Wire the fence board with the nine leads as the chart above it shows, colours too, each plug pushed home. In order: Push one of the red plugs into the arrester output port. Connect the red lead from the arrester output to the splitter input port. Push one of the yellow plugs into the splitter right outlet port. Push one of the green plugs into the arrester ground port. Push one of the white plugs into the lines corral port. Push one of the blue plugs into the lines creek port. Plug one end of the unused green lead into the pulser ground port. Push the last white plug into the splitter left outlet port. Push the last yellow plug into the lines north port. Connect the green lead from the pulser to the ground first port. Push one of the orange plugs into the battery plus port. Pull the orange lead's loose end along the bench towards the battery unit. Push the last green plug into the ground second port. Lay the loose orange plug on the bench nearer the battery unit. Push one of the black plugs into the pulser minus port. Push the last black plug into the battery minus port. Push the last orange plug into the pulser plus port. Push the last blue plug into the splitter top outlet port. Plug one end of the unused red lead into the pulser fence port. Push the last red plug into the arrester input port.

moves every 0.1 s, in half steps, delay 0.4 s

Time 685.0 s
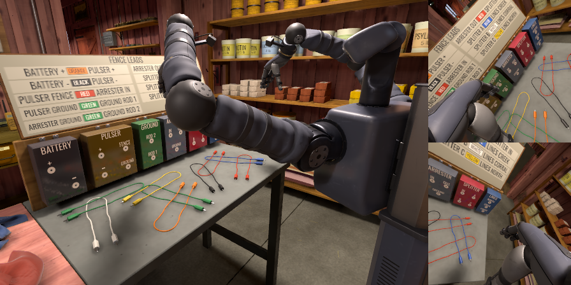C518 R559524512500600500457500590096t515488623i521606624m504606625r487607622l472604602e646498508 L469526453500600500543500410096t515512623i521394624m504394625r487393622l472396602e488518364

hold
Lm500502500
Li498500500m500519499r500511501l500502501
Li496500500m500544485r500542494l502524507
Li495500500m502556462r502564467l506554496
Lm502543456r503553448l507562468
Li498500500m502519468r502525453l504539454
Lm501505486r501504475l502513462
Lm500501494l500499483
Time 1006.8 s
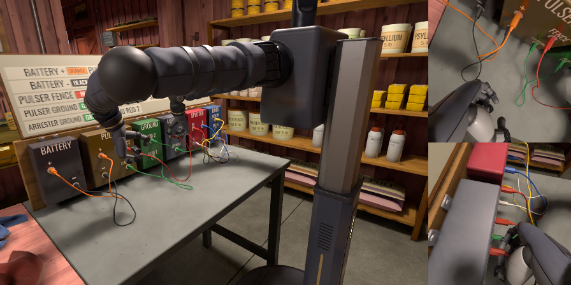C518 R449582521443582500570549551001t514535606i518557608m507545563r490543556l478542551e529520538 L441569440574548546549414512016t517475606i517431607m506456574r490460566l478461559e463504357

R488500516t507520488
R496500511t506513493i503486491m500499502r500499502l500499501
R503500505t505501499i500500497m500498507r500499504l501499503
R506500501500502498500t504492502i499510500m499500508r500498508l501498507
R508498500t503490501i498512500m499501507
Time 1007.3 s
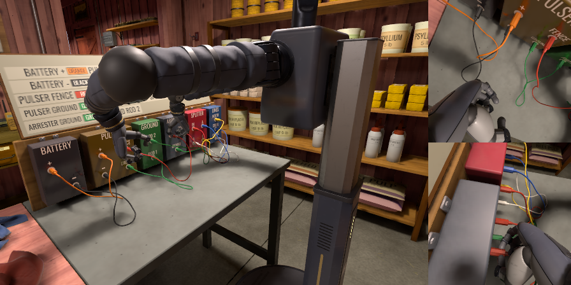C518 R449582521443582501572549549001t513535605i518557608m507545563r490543556l478542551e528520537 L441568440574548546549414512016t517475606i517431607m506456574r490460566l478461559e463504357

R522482494t503489502i498512501m500500505r500499505
R539466488500498502500t501494500i499505500m500499504l500500502
R562458476497494504500t501499499r500500502l500500502
R581458466493488505500t500501499i500499500
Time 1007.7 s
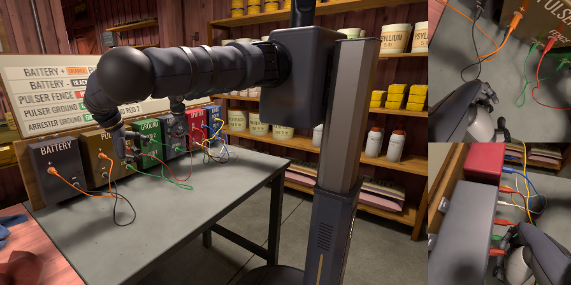C518 R449582521443582502572549549007t516531607i518562607m506544570r490541562l479540556e529520538 L440569441574548546548413512016t517475606i517431607m506456574r490460566l478461559e463504357

R595462455490482510500i500499500
R605470447487476514500i500499500
R602478444485476513500e557516551
R591486448483476511500
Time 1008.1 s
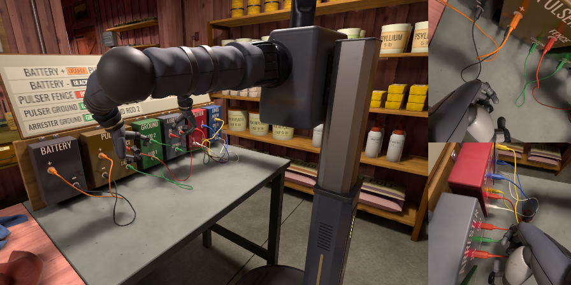C518 R457576518442582500571550550019t517523607i517570608m506543574r490540565l479539559e533518545 L441569441574548546548413512016t517475606i517431607m506456574r490460566l478461559e463504357

R570492460486480507500
R549494471491486504500
R526498483495492503500
hold
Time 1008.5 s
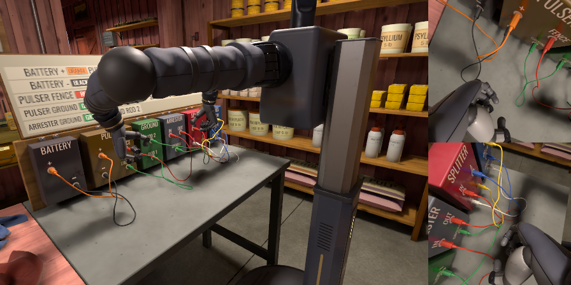C518 R478569507436575484557561555017t517525607i517569608m506543574r490540566l479539560e545518558 L441569441574548546548413512016t517475606i517431607m506456574r490460566l478461559e463504357

R500500500
hold
hold
hold
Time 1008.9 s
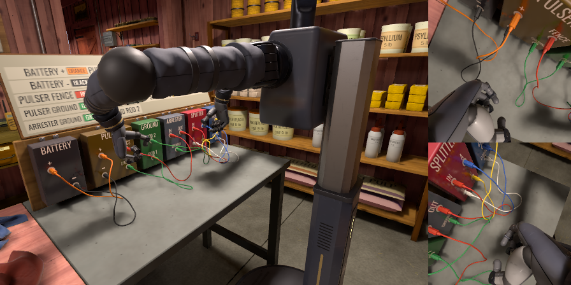C518 R490567499435570471548567556017t517525607i517569608m506543574r490540566l479539560e551520562 L441569441574548546548413512016t517475606i517431607m506456574r490460566l478461559e463504357

hold
hold
hold
hold
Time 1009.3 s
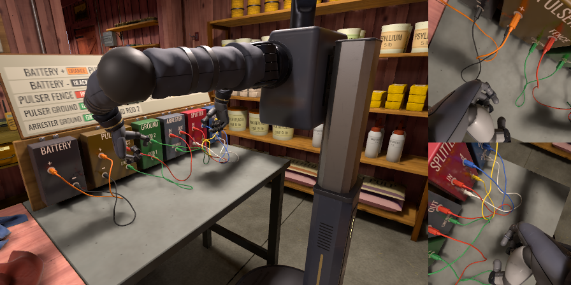C518 R489567499435570471548567556017t517525607i517569608m506543574r490540566l479539560e551520562 L441569441574548546549413512016t517475606i517431607m506456574r490460566l478461559e463504357

hold
hold
hold
hold
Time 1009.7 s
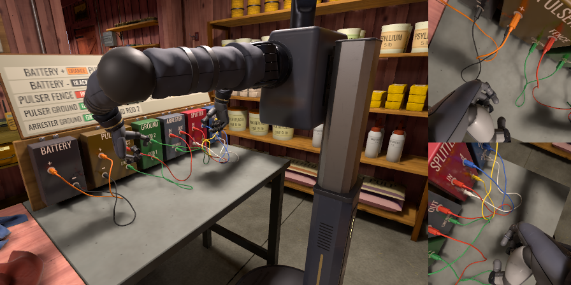C518 R489567499435571471548567556017t517525607i517569608m506543574r490540566l479539560e551520562 L441569441574548546549413512016t517475606i517431607m506456574r490460566l478461559e463504357

hold
hold
hold
hold
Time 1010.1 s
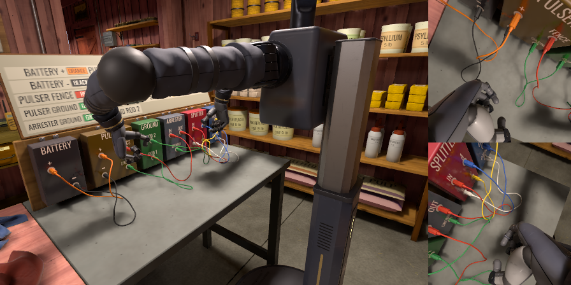C518 R489567499435571471548567556017t517525607i517569608m506543574r490540566l479539560e551520562 L441569441574548546549413512016t517475606i517431607m506456574r490460566l478461559e463504357

done
